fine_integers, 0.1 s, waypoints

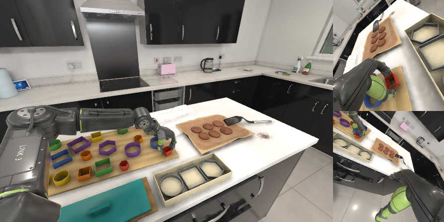R 449 -230 1198, 0 0 -100, 76 65 0, 96, tips 15 -12 123, 21 106 124, 4 106 125, -13 107 122, -28 104 102. L 527 307 985, -1 1 -100, -93 37 1, 37, tips 15 -20 125, 24 -72 125, 7 -72 125, -10 -40 66, -22 -39 60. Base. Camera 102 48 1442, 76 46 -46, 52 -86 0
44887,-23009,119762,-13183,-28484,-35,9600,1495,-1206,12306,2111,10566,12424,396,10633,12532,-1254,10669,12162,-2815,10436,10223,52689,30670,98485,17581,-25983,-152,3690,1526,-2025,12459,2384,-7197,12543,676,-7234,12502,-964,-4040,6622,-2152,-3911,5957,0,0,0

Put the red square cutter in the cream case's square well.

44844,-23005,119785,-13396,-28384,-22,9600,1492,-1200,12307,2112,10562,12425,393,10631,12533,-1256,10666,12164,-2816,10434,10224,52721,30638,98238,17584,-25992,-141,2812,1526,-2525,12459,2384,-6697,12543,676,-6734,12502,-966,-4041,6630,-2135,-3912,5966,-60,-37,-1
